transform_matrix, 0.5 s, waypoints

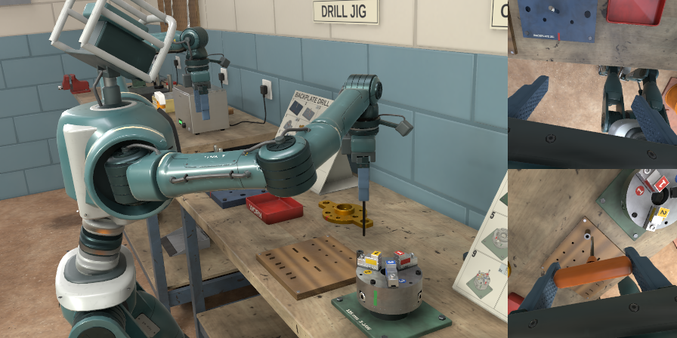R 518 -228 220, 0 1 -100, -42 -91 0, 83. L 269 318 312, 0 0 -100, 0 -100 0, 110. Base. Camera 48 -1234 628, 22 93 -31, 97 -25 -7
right matrix: 0.907 -0.421 -0.001 0.518 -0.421 -0.907 0.006 -0.228 -0.003 -0.005 -1.000 0.220; gripper: 0.083
left matrix: 1.000 0.002 0.002 0.269 0.002 -1.000 -0.002 0.318 0.002 0.002 -1.000 0.312; gripper: 0.110
base: 0.000 0.000 0.000

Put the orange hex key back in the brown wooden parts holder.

right matrix: 0.990 0.143 0.001 0.514 0.143 -0.990 -0.002 -0.209 0.001 0.002 -1.000 0.188; gripper: 0.073
left matrix: 1.000 0.002 0.001 0.269 0.002 -1.000 -0.002 0.318 0.001 0.002 -1.000 0.312
